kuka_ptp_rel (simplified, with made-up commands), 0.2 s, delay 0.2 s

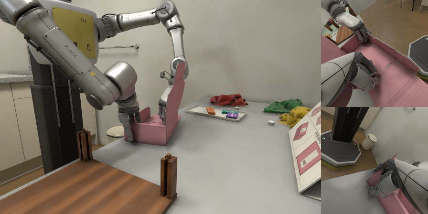R joints 81 46 -122 80 -23 41 51, 579 -146 779, 17 3 -98, -59 81 -8, 35, tips 16 36 136, 27 114 133, 6 60 131, -13 52 120. L joints 97 32 -144 86 7 21 81, 588 90 790, -9 23 -97, -5 97 23, 0, tips 18 -47 131, 25 -63 133, 6 -61 130, -18 -118 128. Torso joints 722. Base. Camera 980 -608 1037, -50 83 -24, 85 52 1

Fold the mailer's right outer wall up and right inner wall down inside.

R: PTP_REL {A1 -0.26, A2 0.55, A3 0.33, A4 0.83, A5 -0.40, A6 -1.26, A7 -0.34}
R: GRIP(33.2)
L: GRIP(0.1)
